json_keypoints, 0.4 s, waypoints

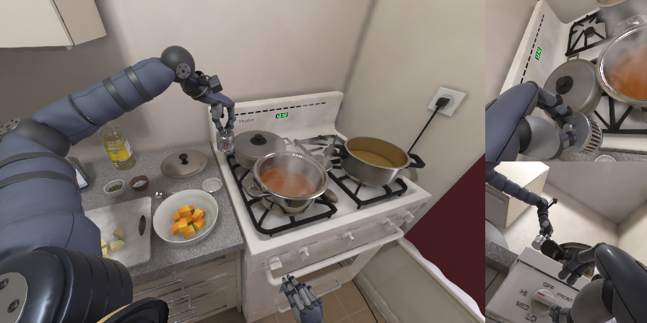R 382 48 821, 50 86 1, 1 -2 100, 35, tips 15 22 125, 23 72 125, 6 72 125, -10 40 66, -21 39 60. L 533 371 1194, 0 -1 -100, -98 20 0, 6, tips 15 -40 124, 23 -59 125, 7 -63 125, -10 -43 56, -22 -42 51. Base. Head 32 38. Camera 124 46 1474, 67 42 -61, 53 -85 0
{"right": {"points": [321.9, -56.1, 820.0, 382.0, 48.1, 793.8, 382.7, 47.1, 848.7], "thumb": [15.4, 22.0, 124.5], "index": [23.4, 71.9, 125.4], "middle": [6.3, 72.0, 125.4], "ring": [-9.8, 40.4, 66.0], "little": [-21.4, 38.7, 59.8]}, "left": {"points": [533.4, 371.7, 1314.0, 520.3, 373.5, 1194.0, 546.2, 368.4, 1194.0], "thumb": [14.7, -39.5, 124.1], "index": [23.5, -59.2, 125.0], "middle": [6.7, -62.7, 125.3], "ring": [-10.2, -42.8, 56.0], "little": [-21.8, -41.9, 50.6]}, "base": [0.0, 0.0, 0.000], "head": [0.558, 0.662]}

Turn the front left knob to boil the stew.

{"right": {"points": [321.8, -56.1, 820.1, 381.9, 48.0, 794.0, 382.6, 47.0, 848.7], "thumb": [15.5, 21.5, 124.5], "index": [23.4, 72.3, 125.3], "middle": [6.2, 72.3, 125.3], "ring": [-9.8, 40.7, 65.7], "little": [-21.3, 38.7, 59.9]}, "left": {"points": [533.2, 371.4, 1314.5, 523.3, 372.7, 1194.5, 542.9, 368.7, 1194.5], "thumb": [17.5, -58.7, 116.0], "index": [21.8, -50.9, 121.9], "middle": [5.9, -52.4, 120.5], "ring": [-10.3, -43.1, 55.9], "little": [-21.2, -41.4, 50.9]}, "base": [0.3, 0.0, 0.000]}
